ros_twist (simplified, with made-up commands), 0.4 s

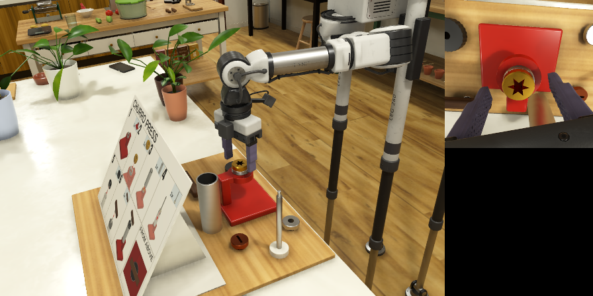R 685 321 140, -1 0 -100, -40 92 0, 71. Base. Camera 912 1082 648, -21 -83 -51, -96 28 -7

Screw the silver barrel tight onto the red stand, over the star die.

twist: {linear: {x: 0.086, y: 0.058, z: 0.095}, angular: {x: 0.00, y: 0.00, z: 1.09}}
gripper: {position: 0.071}
cmd_vel: {linear: {x: 0.000, y: 0.000}, angular: {z: 0.000}}
